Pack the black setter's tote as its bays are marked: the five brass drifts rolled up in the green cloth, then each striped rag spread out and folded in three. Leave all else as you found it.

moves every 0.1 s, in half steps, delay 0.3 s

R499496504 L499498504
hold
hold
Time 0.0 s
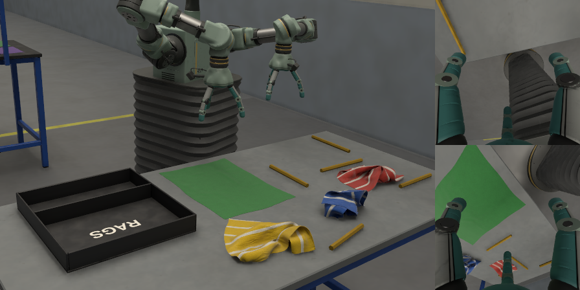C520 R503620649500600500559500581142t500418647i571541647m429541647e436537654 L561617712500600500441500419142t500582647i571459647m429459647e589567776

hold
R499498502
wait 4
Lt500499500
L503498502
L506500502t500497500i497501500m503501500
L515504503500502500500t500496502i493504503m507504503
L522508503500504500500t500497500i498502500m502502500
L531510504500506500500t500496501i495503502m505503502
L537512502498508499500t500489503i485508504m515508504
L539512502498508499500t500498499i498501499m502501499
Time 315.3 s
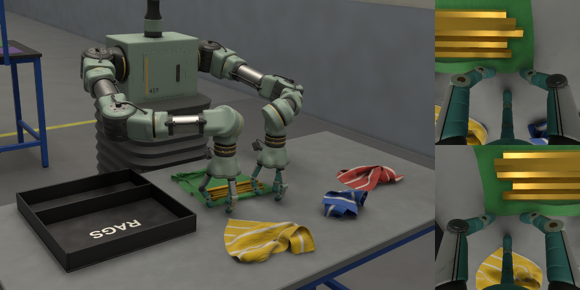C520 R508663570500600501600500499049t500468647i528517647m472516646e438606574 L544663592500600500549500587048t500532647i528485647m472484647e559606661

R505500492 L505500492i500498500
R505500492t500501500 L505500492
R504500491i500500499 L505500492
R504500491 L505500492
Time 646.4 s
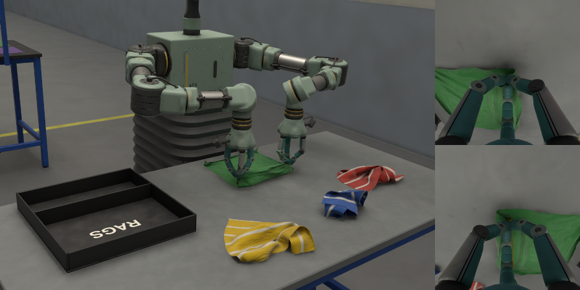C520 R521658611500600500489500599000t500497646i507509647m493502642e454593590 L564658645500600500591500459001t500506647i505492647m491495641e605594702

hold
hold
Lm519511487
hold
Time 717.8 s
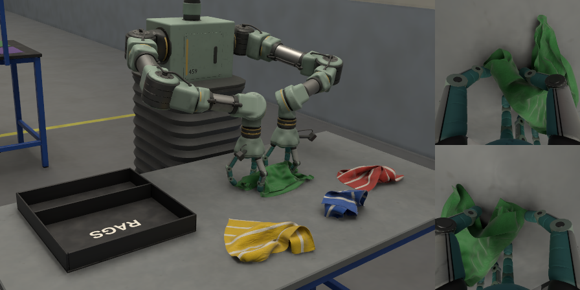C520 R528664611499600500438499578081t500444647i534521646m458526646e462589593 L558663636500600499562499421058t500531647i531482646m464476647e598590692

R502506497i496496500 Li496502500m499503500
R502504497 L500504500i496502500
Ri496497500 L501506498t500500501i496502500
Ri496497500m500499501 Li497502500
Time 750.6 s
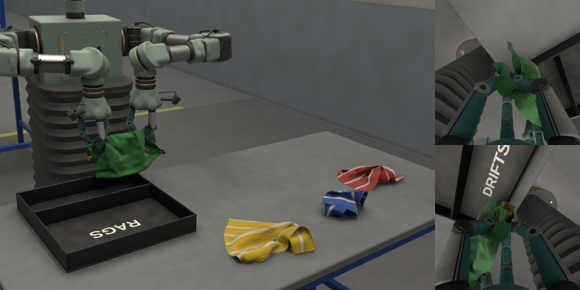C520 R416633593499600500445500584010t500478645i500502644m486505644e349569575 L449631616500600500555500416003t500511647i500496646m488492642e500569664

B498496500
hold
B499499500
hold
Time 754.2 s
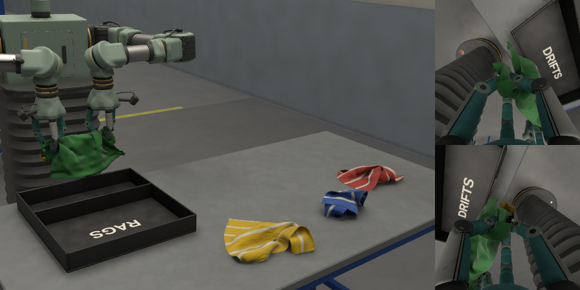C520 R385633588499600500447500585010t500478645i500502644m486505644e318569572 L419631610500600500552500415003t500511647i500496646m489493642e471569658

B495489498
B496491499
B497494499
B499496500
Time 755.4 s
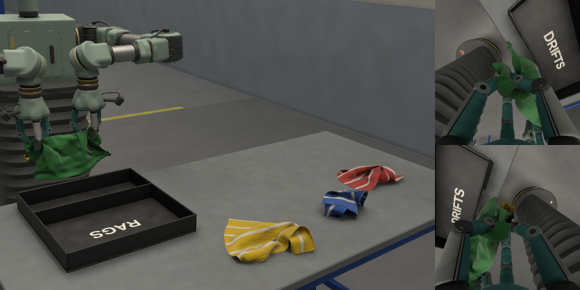C520 R375633587499600500448500585010t500478645i500502644m486505644e307569571 L409631608500600500552500414003t500511647i500496646m489493642e461569655

R499494502500500500500
hold
hold
hold
hold
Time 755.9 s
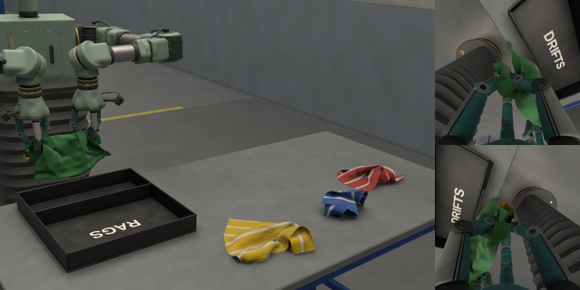C520 R375633587499600500448499585010t500478645i500502644m486505644e307569571 L409631608500600500552500414003t500511647i500496646m489493642e461569655

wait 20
R499496504 L498496503
R499498504 L499498504
R499502504 L499502504
R499506504 L501504503
R499510504 L499508502
R499514504 L499512502
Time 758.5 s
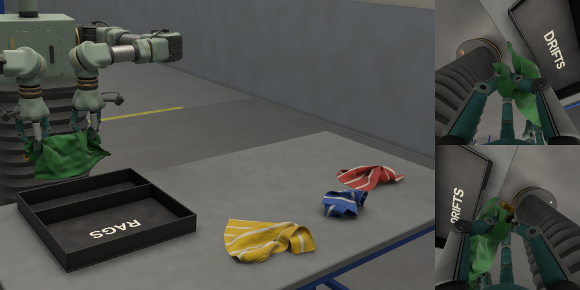C520 R375633587499600500448499585010t500478645i500502644m486505644e307569571 L409631609500600500552500414003t500511647i500496646m489493642e461569655

R499516504 L498514503
R499516504 L499514504
R499516504 L499512504
R501516506 L499512504m520512486
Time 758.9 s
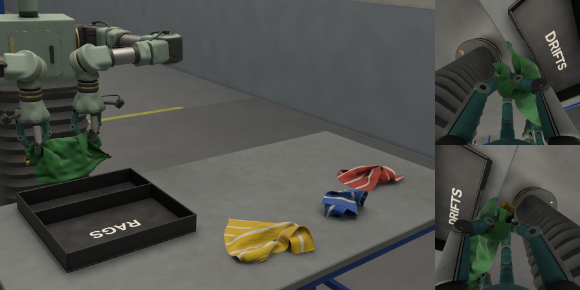C520 R375636587499600500448499585010t500478645i500502644m486505644e307570571 L409633609500600500552500414003t500511647i500496646m489493642e461570655

R502516504 L502514501
R502516501 L503512499
R504512498 L504510493
R506510494 L507508490
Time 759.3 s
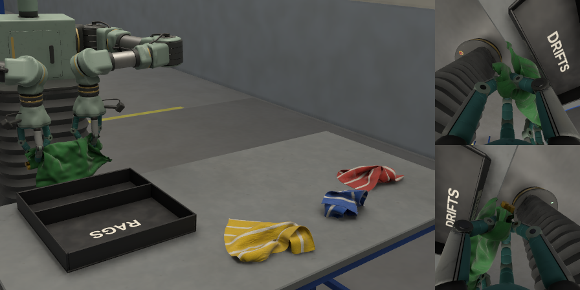C520 R375639588499600500448499585010t500478645i500502644m486505644e307573571 L409636609500600500552500414003t500511647i500496646m488493642e461572656

R508508491 L509506489
R510506492 L510504488
R510504492 L510502488
R509502494 L509502489
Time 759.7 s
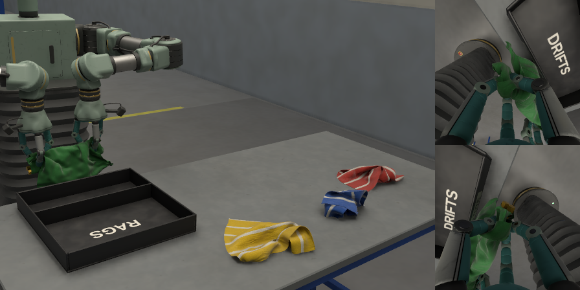C520 R376642587499600500448499585010t500478645i500502644m486505644e308575571 L410639608500600500552500414003t500511647i500496646m488493642e461574655

R506500494
R504498498 L502498497
hold
R499496502
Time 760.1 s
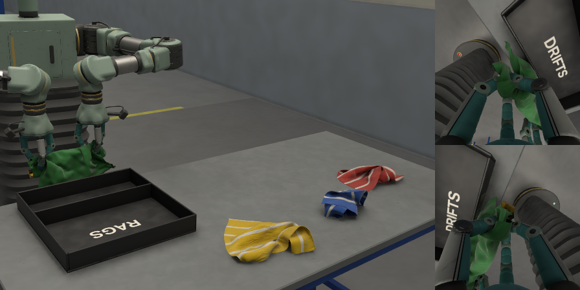C520 R377644585499600500448499585010t500478645i500502644m486505644e309576571 L412640605500600500552500414003t500511647i500496646m488493642e461575655

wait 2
L500494500
R502494501
R504494498 L502494497
R506494494 L504494493
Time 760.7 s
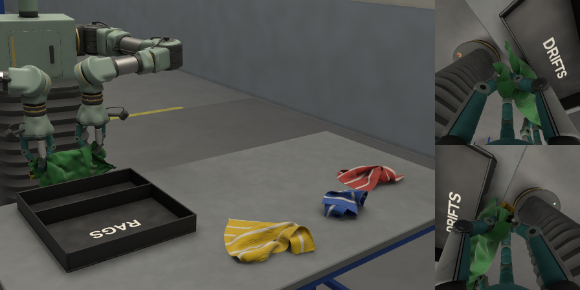C520 R378645584499600500448499585010t500478645i500502644m486505644e310576571 L413641605500600500552500414003t500511647i500496646m488493642e461575655

R507492493 L505494492
R507492493 L505494492
R507492493 L505494492
R505494492 L507494490
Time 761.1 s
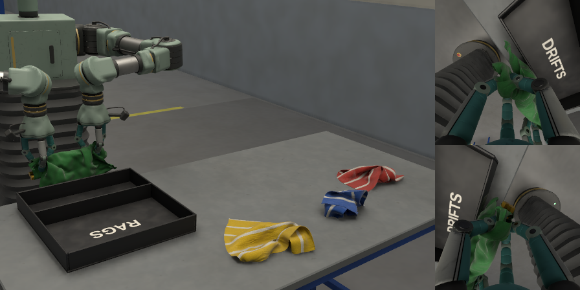C520 R379645584499600500448499585010t500478645i500502644m486505644e310576571 L414641604500600500552500414003t500511647i500496646m488493642e461575655

R505494492 L507494490
R507494493 L507494490
R507494493 L505494492
R508494491 L505494492
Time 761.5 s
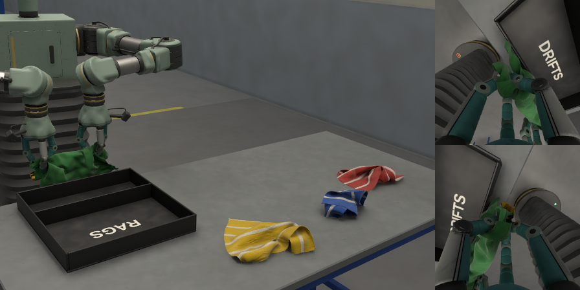C520 R380644582499600500448499585010t500478645i500502644m486505644e311576571 L415641602500600500552500414003t500511647i500496646m488493642e461574655

R508494491 L505494492
R507494493 L507494490
R507494493 L507494490
R507494493 L507494490
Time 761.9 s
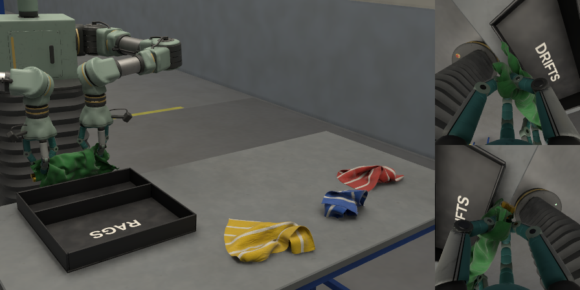C520 R381645580499600500448499585010t500478645i500502644m486505644e312576571 L416641600500600500552500414003t500511647i500496646m488493642e460574654

R508494491 L505494492
R508494491 L507494490
R507494490 L507494490
R505494492 L507494490
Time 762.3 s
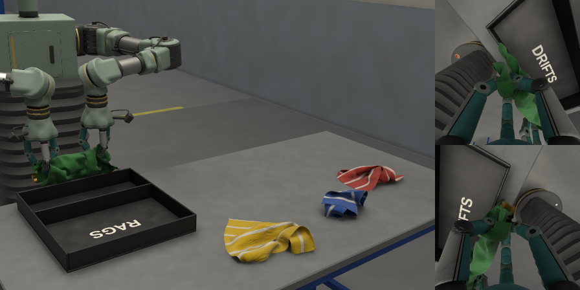C520 R382645578499600500448499585010t500478645i500502644m486505644e313576571 L417641598500600500552500414003t500511647i500496646m489493642e460574654

R505494492 L507494490
R507494493 L507494490
R507494493 L507494490
R508492491 L507494490
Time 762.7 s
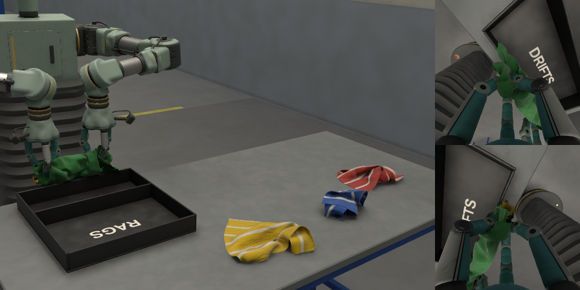C520 R384645576499600500448499585010t500478645i500502644m486505644e314576572 L419641596500600500552500414003t500511647i500496646m488493642e460574653

R508492491 L507492490
R507492493 L505492492
R507494493 L505494492
R507494493 L505494492
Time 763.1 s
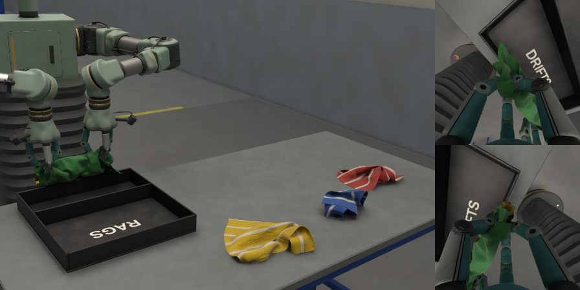C520 R385645575499600500448499585010t500478645i500502644m486504644e315575572 L420641594500600500552500414003t500511647i500496646m488493642e459574653

R505494492 L505494489
R505494492 L505494489
R505494492 L504494491
R506494494 L504494493
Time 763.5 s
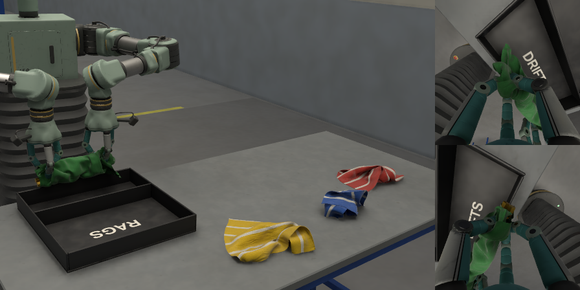C520 R386644573499600500448499585010t500478645i500502644m486504644e317575572 L422641593500600500552500414003t500511647i500496646m489493642e459574652

hold
hold
hold
hold
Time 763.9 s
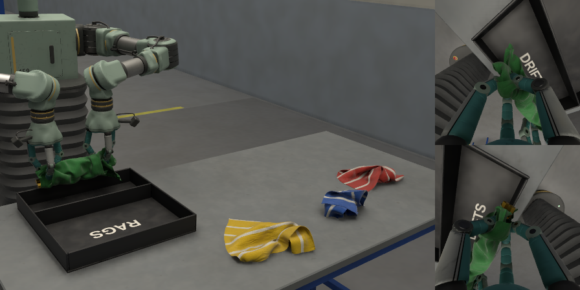C520 R387645571499600500448499585010t500478645i500502644m486504644e318575572 L423641591500600500552500414003t500511647i500496646m489493642e458574651

hold
hold
hold
R501494503 L499494502
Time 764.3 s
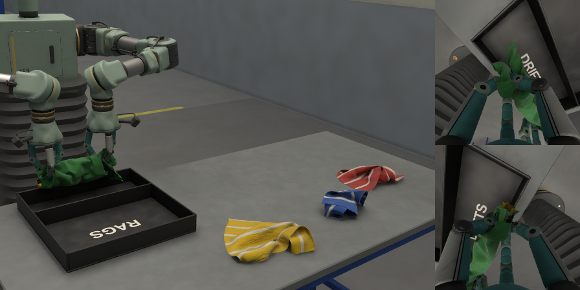C520 R388645571499600500448499585010t500478645i500502644m486504644e318575572 L423641590500600500552500414003t500511647i500496646m489493642e458574651

R502494501 L500494500
R504496498 L501496498
R505496496 L501498498
R505498496 L501500496
R505500496498498499500 L499502497
R504502498 L499504497
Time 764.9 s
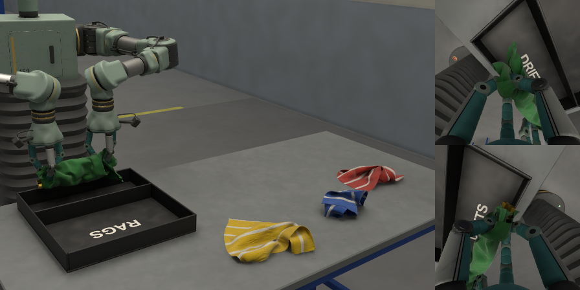C520 R388645570499600500448499585010t500478645i500502644m486504644e318575573 L424641590500600500552500414003t500511647i500496646m489493642e458574651

R503502499 L500504500
R501502503 L499506502
R501502503 L496506502
R501504503 L496508502
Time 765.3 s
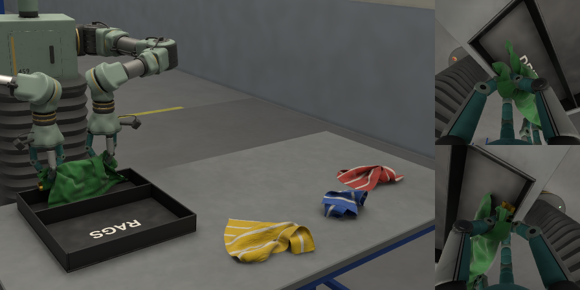C520 R389646569499600500447500585010t500478645i500502644m486504644e320576573 L424642589500600500552500414003t500511647i500496646m489493642e457574651

R501504503 L496508502
R501502503 L496508502
R501502503 L498506503
R499502504 L499506502
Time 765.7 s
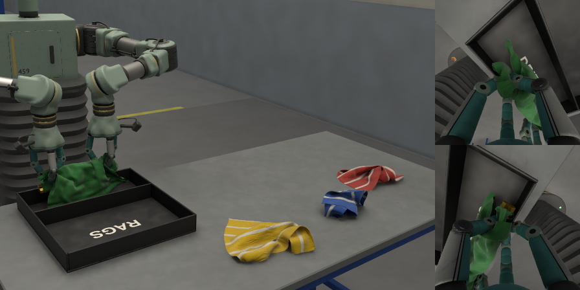C520 R389647569499600500447500585010t500478645i500502644m486504644e320577573 L424644589500600500552500414003t500511647i500496646m489493642e457575651

R499504504 L499506502
R499504504 L497508501
R501504503 L496508502
L496506502
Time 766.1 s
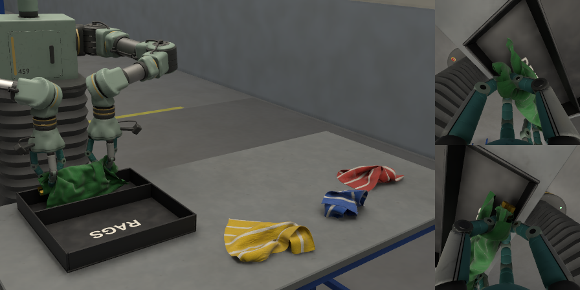C520 R389649569499600500447500585010t500478645i500502644m486504644e320578573 L424646589500600500552500414003t500511647i500496646m489493642e457577651

R499500504 L498504503
hold
hold
hold
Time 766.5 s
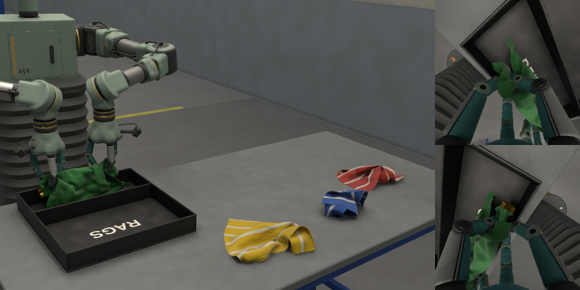C520 R389650568499600500447500585010t500478645i500502644m486504644e320579573 L424648588500600500552500414003t500511647i500496646m489493642e457578650

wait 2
R499490504 L496494502
R501488503 L496490502500498500500
R501484503502500501500 L498486503502498501500
R501478503 L498482503
R502474504504502501500 L498478503502500504500
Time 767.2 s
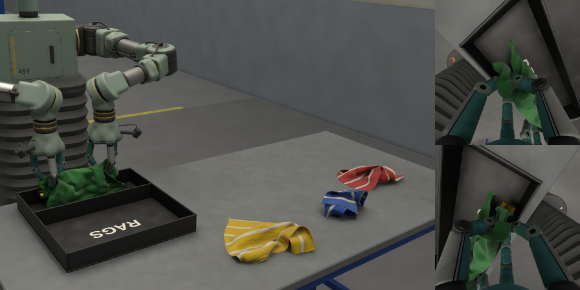C520 R389651568499600500447500585010t500478645i500502644m486504644e320579573 L424648589500600500552500414003t500511647i500496646m489493642e457578650

R501470503504502501500 L498476503502500504500
R501470503 L499474502504500505500
R501468503503500502500 L499472502505500503500
R501468503503500502500 L499472502
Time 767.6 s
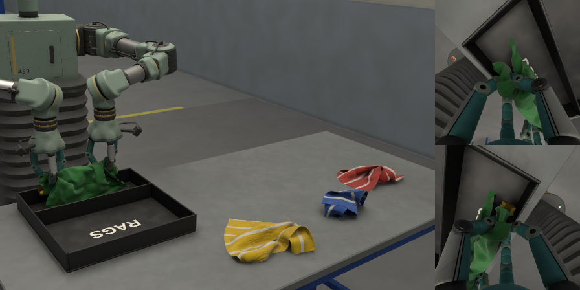C520 R390648568498600502448498585010t500478645i500502644m486504644e321577573 L425646589499600501552502415003t500511647i500496646m489493642e457577651

R501468503505500503500 L498472503503498502500
R501468503 L498472503505498503500
R499468504505502503500 L497472505
R497468505505502503500 L497472505505500503500
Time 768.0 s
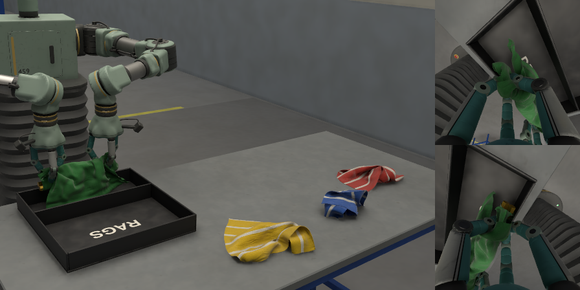C520 R390645568497600504448495585010t500478645i500502644m486504644e321575573 L425643588497600503552504415003t500511647i500496646m489493642e457575650

R496468507505502503500 L496472507507500504500
R495470508508500505500 L495472508510500507500
R495470508510500507500 L493472510511500509500
R493472510512500508500 L491474511512500510500
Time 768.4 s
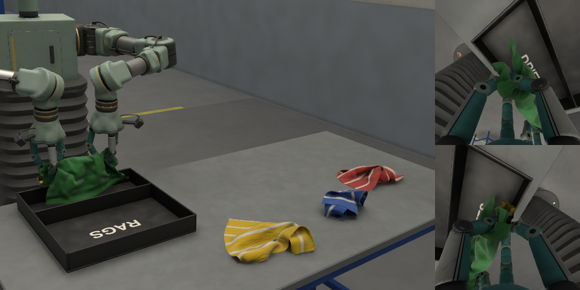C520 R390641568495600507448492585010t500478645i500502644m486504644e323573574 L425639589495600506552508415003t500511647i500496646m489493642e456573650

R492472512512500508500 L491474511511500509500
R491474513513500509500 L490474512513500509500
R491474513513500509500 L490474512513500509500
R491476513513500509500 L489476514513500509500
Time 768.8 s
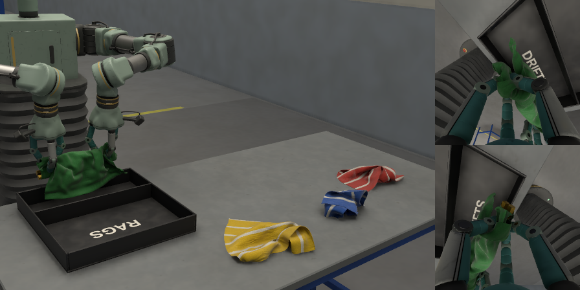C520 R389637570490599513449484584010t500478645i500502644m486504644e325570575 L424635590490599513551516416003t500511647i500496646m489493642e455571649

R490476515513500509500 L489478514512500510500
R489480517512502510500 L487480516512500510500
R488482518512502510500 L486482517514500511500
R487488520513500509500 L485486519515498510500
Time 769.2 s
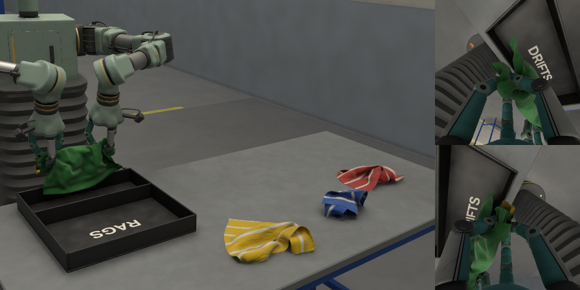C520 R387634572485597521450475583010t500478645i500502644m486504644e327568576 L422632592485597520550525417003t500511647i500496646m489493642e454569647

R487490520513500509500 L485490519515498510500
R486496522513500509500 L484496521512500510500
R486498522513500509500 L484500521512500510500
R486502522514502511500 L484502521512500510500
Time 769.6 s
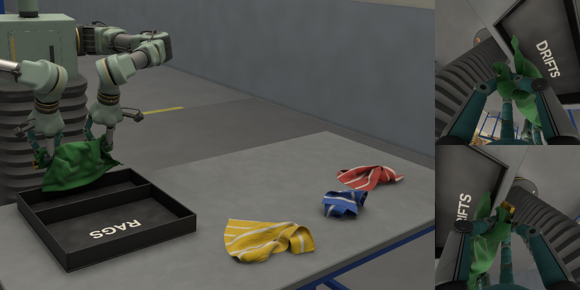C520 R386632574480594528451466581010t500478645i500502644m486504644e329567576 L420630595479594528549534420003t500511647i500496646m489493642e453568646

R487504520514502511500 L485504519513500509500
R488508518511502509500 L486508517512500508500
R487514516508500505500 L487512516508500505500
R490516512 L490516512
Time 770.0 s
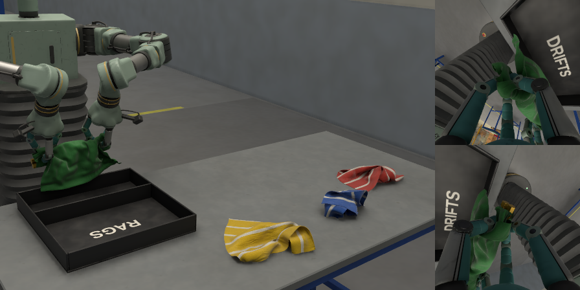C520 R384632577476591534453458578010t500478645i500502644m486504644e330567577 L419631597475591533547541422003t500511647i500496646m488493642e452570646

R493518510 L492518509
R496518507 L493520507502500501500
R496520507 L496520507
R496520507 L496520507
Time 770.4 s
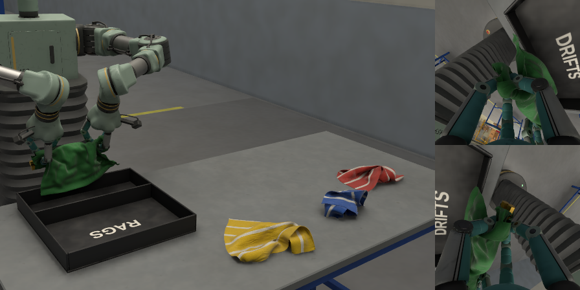C520 R382635579473588538455453576010t500478645i500502644m486504644e331569577 L417634599473589537546546424003t500511647i500496646m488493642e452572646

R497520505 L497518505
R497518505 L495516504
R498514503 L495514504
R497510505 L495510504
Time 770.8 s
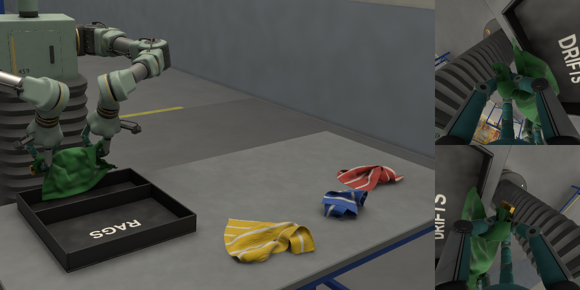C520 R382639579472588538455453576010t500478645i500502644m486504644e331572577 L417638600472588538545547424003t500511647i500496646m488493642e452574645

R499504504 L498504503
R499500504 L498500503
hold
hold
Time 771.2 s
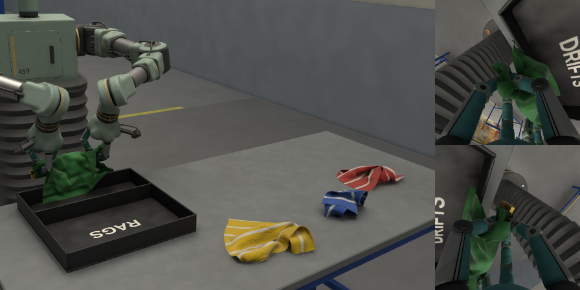C520 R382642579472588538455453576010t500478645i500502644m486504644e331574577 L416641600472588538545547424003t500511647i500496646m488493642e452577645

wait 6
R497492505 L495492504
R497490505 L495490504
R496488507 L493486507
R493484510 L492482509501500503500
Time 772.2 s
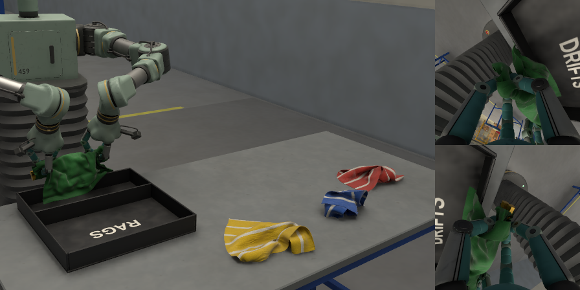C520 R382643579472588538455453576010t500478645i500502644m486504644e331575577 L417641600472588538545547424003t500511647i500496646m488493642e452577645

R492480512502500501500 L492480512
R491478513 L491476513
R489476514 L489476514503500502500
R489476514501502503500 L489474514
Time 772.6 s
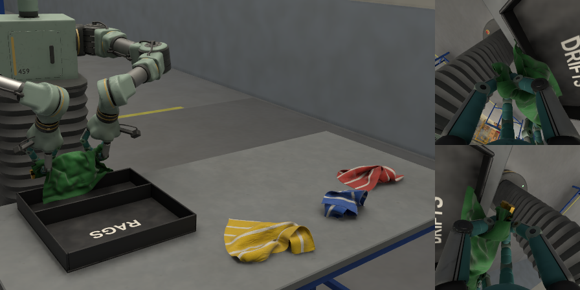C520 R381642580472588538455453576010t500478645i500502644m486504644e330574577 L416640601472588538545547424003t500511647i500496646m488493642e452577646

R489476514 L489476514
R489478514502502501500 L489476514502500501500
R487480516503500502500 L489478517503500502500
R486482517 L488480518
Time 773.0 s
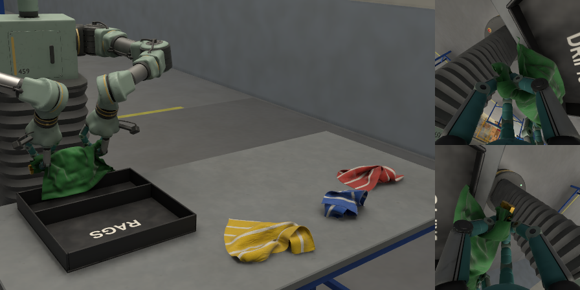C520 R380639582471588539455452575010t500478645i500502644m486504644e329573576 L415637602471587539545548425003t500511647i500496646m488493642e453575646

R486486517503500502500 L487486520505500503500
R485492519502502504500 L485490519
R485498519504502505500 L485498519504500505500
R488504518 L486502517504500505500
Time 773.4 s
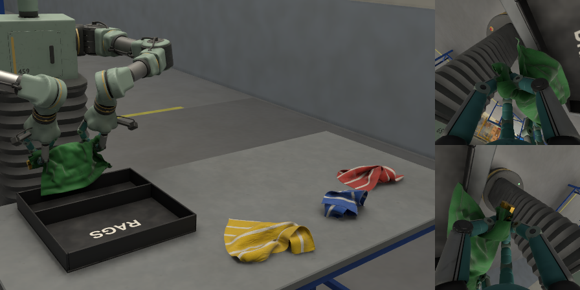C520 R378636584470587540456450575010t500478645i500502644m486504644e327571575 L413635605470587540544550425003t500511647i500496646m488493642e454574647

R491510513 L491510513
R496514507 L495514508
R498516503 L498516503
R500516500 L499518502
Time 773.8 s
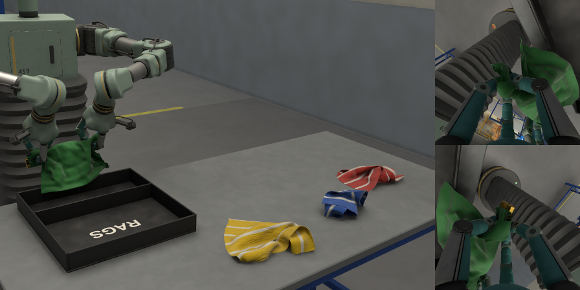C520 R376637587469585542457448574010t500478645i500502644m486504644e326572575 L411635607469585542543552426003t500511647i500496646m488493642e455575648

R500516500 L500516500
R500514500 L500514500
R499508502 L499508502
R499504502 L499504502
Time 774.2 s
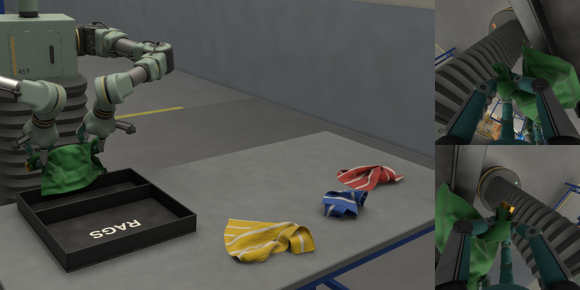C520 R376641587469585542457448574010t500478645i500502644m486504644e326574575 L411639607468585543543553427003t500511647i500496646m488493642e454578648

R499500502500502500500
hold
hold
hold
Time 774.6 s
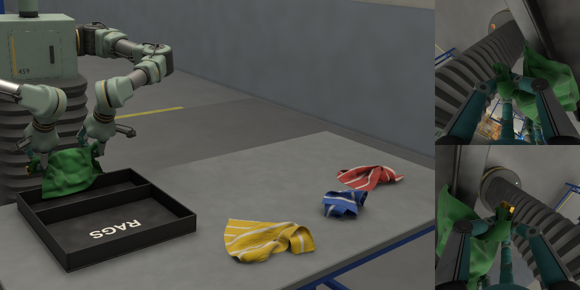C520 R376643587469585542457448574010t500478645i500502644m486504644e327575575 L411641607468585542543553427003t500511647i500496646m488493642e454579648

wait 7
R498494503 L497494505
hold
hold
R498494503
hold
